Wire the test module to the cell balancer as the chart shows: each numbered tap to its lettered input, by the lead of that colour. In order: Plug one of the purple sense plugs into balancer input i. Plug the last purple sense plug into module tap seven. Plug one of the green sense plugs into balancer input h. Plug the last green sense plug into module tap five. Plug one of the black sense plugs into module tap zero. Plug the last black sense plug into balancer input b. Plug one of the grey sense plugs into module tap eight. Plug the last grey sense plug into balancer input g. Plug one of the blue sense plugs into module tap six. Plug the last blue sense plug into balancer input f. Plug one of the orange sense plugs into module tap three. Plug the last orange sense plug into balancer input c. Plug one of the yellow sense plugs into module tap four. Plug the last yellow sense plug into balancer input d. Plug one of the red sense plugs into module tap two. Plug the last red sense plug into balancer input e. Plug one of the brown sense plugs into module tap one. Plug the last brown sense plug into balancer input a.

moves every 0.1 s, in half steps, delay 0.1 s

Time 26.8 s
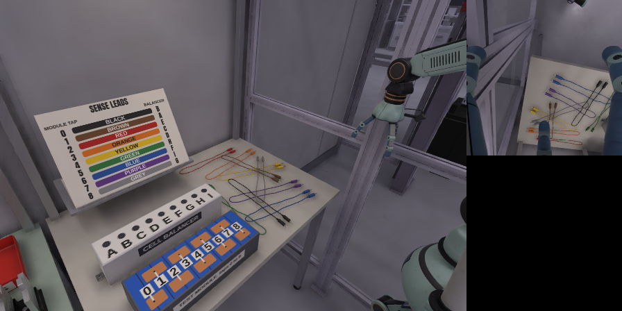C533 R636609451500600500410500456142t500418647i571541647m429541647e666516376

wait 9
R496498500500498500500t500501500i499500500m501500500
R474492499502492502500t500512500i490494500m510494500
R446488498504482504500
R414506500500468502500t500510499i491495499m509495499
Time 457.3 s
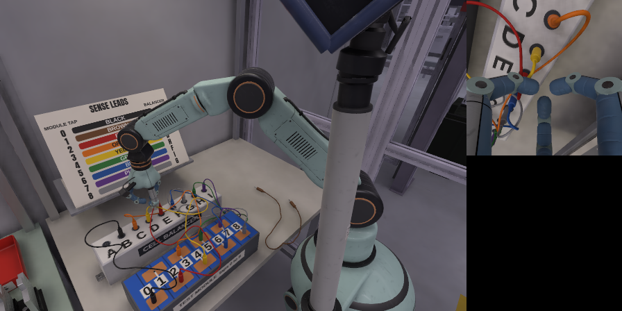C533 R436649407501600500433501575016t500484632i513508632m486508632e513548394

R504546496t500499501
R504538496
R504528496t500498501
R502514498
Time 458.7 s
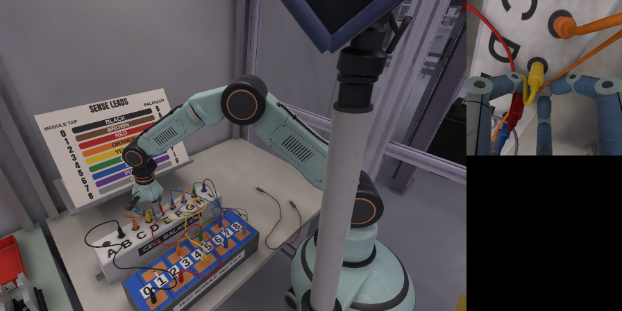C533 R437661406500600500433501575017t500483632i514508633m486508632e509553395

Rt500505500i496497500m504498500
Rt500505500i495497500m504497500
Ri495498500m504497500
Rt500505500i495497500m504497500
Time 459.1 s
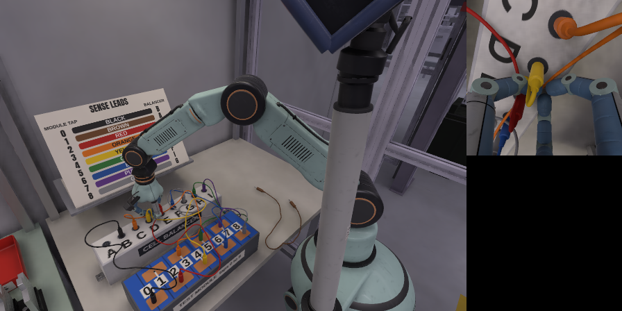C533 R437661406500600500433501575006t500489633i509505633m490506633e509553395

Rt500500499i495497499m505498500
Rt500499499i495497499m505498500
Ri494497498m505497499
Ri494497499m506497499
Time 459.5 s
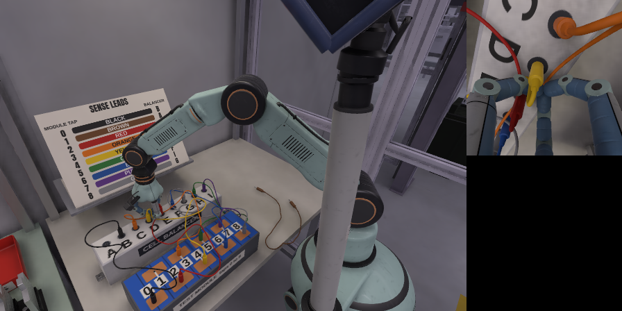C533 R436660406500600500433500575001t500490633i507503634m494503633e509553395

Ri494497499
Rt500504497i493497495m506498495
R502506500500498500500t500509495i488494490m511495491
Rt500512492i484492485m515493486
Ri484492486
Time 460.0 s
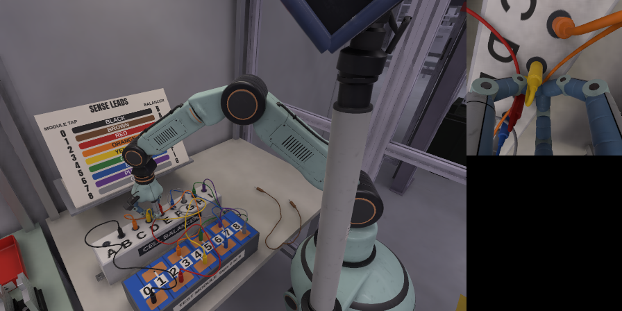C533 R436660406500600500433500574000t500489633i506502634m495502634e509552395

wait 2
R496502504
R492500508
R489500513
R485500513
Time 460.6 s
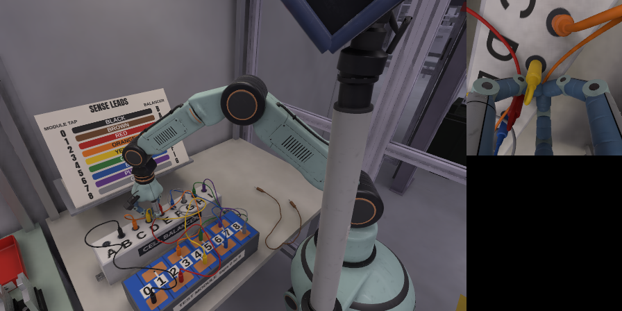C533 R436660407500600500433500574000t500490633i506502634m495502633e509553395

R483500515
R483500515
R489502513
R490500510
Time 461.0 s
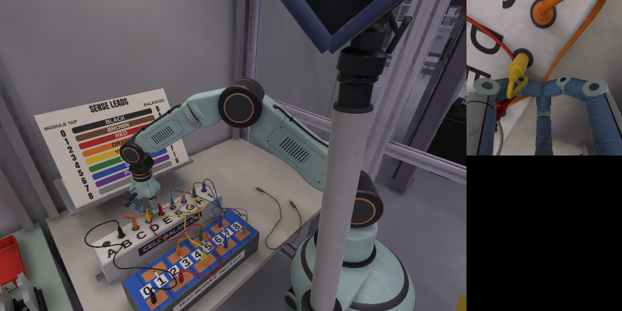C533 R433660410500600500433500574000t500490633i506502634m495502633e507555396

hold
hold
hold
hold
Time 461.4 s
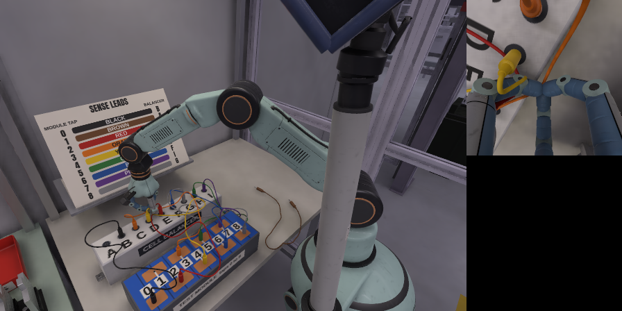C533 R432660411500600500433500574000t500490633i506502634m495502633e507556397

Rt500509493i487493488m513494488
Rt500502497i496499494m503499494
Rt500493499i507505498m492506498
Rt500490500i511507499m488508499
Rt500490502i512507501m488507502
Rt500493501i507505501
